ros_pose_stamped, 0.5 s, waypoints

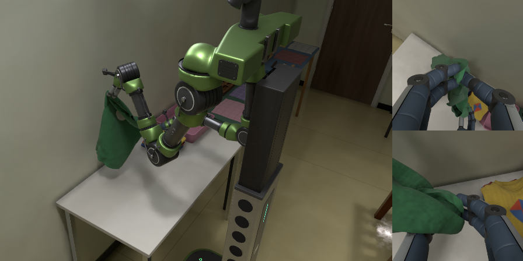R 537 -189 235, 79 2 -62, -5 -99 -10, 0, tips 0 -5 146, 12 5 148, -12 5 147. L 614 49 534, 53 0 -85, 45 -85 28, 0, tips 0 10 145, 12 -4 147, -12 -4 146. Base. Camera -393 1144 1328, 38 -74 -55, -86 -50 8
right_pose: {position: {x: 0.5370, y: -0.1890, z: 0.2352}, orientation: {x: -0.898, y: 0.043, z: -0.436, w: 0.034}}
right_gripper: {position: 0.0000}
right_thumb: {thumb_x: 0.0000, thumb_y: -0.0053, thumb_z: 0.1463}
right_index: {index_x: 0.0115, index_y: 0.0049, index_z: 0.1480}
right_middle: {middle_x: -0.0115, middle_y: 0.0048, middle_z: 0.1469}
left_pose: {position: {x: 0.6144, y: 0.0485, z: 0.5341}, orientation: {x: 0.923, y: 0.266, z: 0.266, w: 0.075}}
left_gripper: {position: 0.0000}
left_thumb: {thumb_x: 0.0000, thumb_y: 0.0097, thumb_z: 0.1445}
left_index: {index_x: 0.0115, index_y: -0.0045, index_z: 0.1465}
left_middle: {middle_x: -0.0115, middle_y: -0.0036, middle_z: 0.1464}
base: {forward: 0.0000, left: 0.0000, turn_left: 0.000}

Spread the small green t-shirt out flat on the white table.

right_pose: {position: {x: 0.5369, y: -0.1889, z: 0.2353}, orientation: {x: -0.899, y: 0.044, z: -0.435, w: 0.034}}
right_thumb: {thumb_x: 0.0000, thumb_y: 0.0206, thumb_z: 0.1313}
right_index: {index_x: 0.0115, index_y: -0.0163, index_z: 0.1362}
right_middle: {middle_x: -0.0115, middle_y: -0.0139, middle_z: 0.1362}
left_pose: {position: {x: 0.6144, y: 0.0486, z: 0.5343}, orientation: {x: 0.923, y: 0.266, z: 0.266, w: 0.075}}
left_thumb: {thumb_x: 0.0000, thumb_y: -0.0126, thumb_z: 0.1325}
left_index: {index_x: 0.0115, index_y: 0.0132, index_z: 0.1369}
left_middle: {middle_x: -0.0115, middle_y: 0.0139, middle_z: 0.1368}
base: {forward: -0.0001, left: 0.0000, turn_left: 0.000}
